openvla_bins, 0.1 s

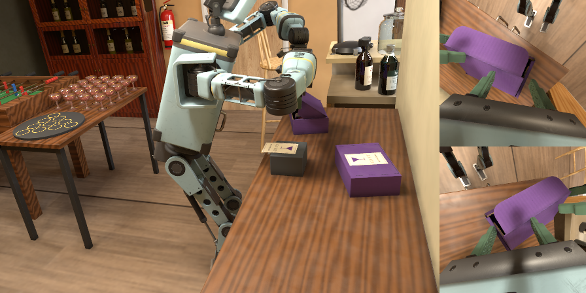R 322 -192 1572, 12 62 78, 21 -78 59, 73. L 347 -270 1707, 4 99 16, 1 -16 99, 72. Base. Camera 675, -10 -90 -43

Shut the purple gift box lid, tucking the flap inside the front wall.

128 126 126 111 124 123 168 133 132 120 148 132 133 112 128 128 128
